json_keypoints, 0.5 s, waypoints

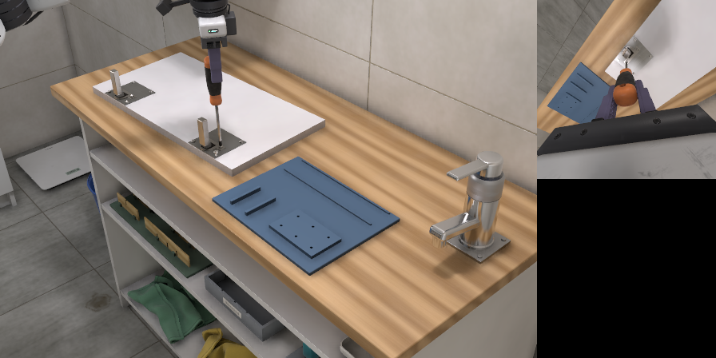R 787 231 196, 0 0 -100, 21 98 0, 31. Camera 481 -944 778, 27 78 -57, 94 -35 -4
{"arm": {"points": [786.5, 231.0, 316.4, 781.5, 206.3, 196.3, 792.4, 256.3, 196.5]}}

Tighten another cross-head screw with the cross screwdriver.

{"arm": {"points": [781.9, 229.3, 315.2, 762.2, 224.2, 195.1, 802.8, 233.9, 195.3]}}
